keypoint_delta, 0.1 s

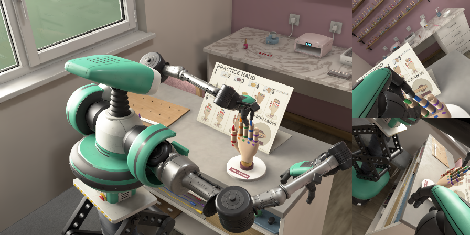R 337 862 913, 1 100 1, -70 0 71, 65, tips 15 7 124, 24 87 126, 7 87 125, -10 41 66, -21 39 60. L 231 781 1228, 16 97 19, -59 24 -77, 7, tips 15 -31 125, 16 -63 126, 6 -44 74, -10 -41 66, -22 -39 59. Base. Camera 1037, -3 52 85, 100 5 0

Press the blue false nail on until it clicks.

R500500500503500497497500504t500500500i500500500m500500500l500501499 L500509500503500503498502496t500500500i500500499m500500500r500500500l500500500 B500500500
